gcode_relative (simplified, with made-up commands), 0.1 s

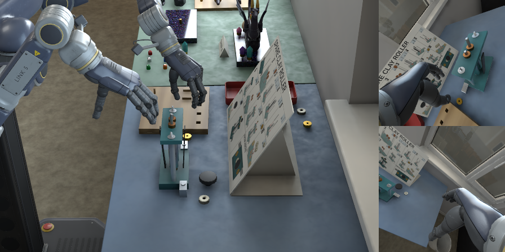R 361 -471 387, 0 0 -100, 100 0 0, 96, tips 15 -12 123, 21 106 124, 4 106 125, -13 107 122, -28 104 102. L 474 -58 164, 2 -1 -100, -79 62 -3, 52, tips 15 -16 125, 24 -83 125, 6 -83 125, -10 -40 66, -22 -39 60. Base. Camera 531 -1569 1100, -3 83 -56, 100 1 -3

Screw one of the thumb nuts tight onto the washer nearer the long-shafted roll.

T2 G91 G1 X0.3 Y7.7 Z-19.5 A0.2 B0.2 C2.3 S37.5
T2 M100 (thumb) -0.1 3.8 0.2
T2 M100 (index) 0.0 5.0 0.0
T2 M100 (middle) 0.0 4.2 0.0
